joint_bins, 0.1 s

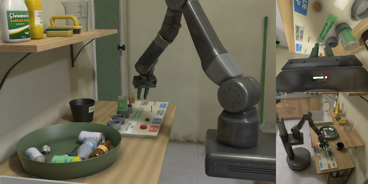R joints 34 45 91 -26 23 -131, 495 -410 121, 22 -35 -91, 88 48 3, 23. Torso joints 458. Base. Camera 189 1131 538, 20 -95 -24, -98 -21 -1

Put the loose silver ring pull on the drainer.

135 134 123 133 125 118 47 128 128 128 128
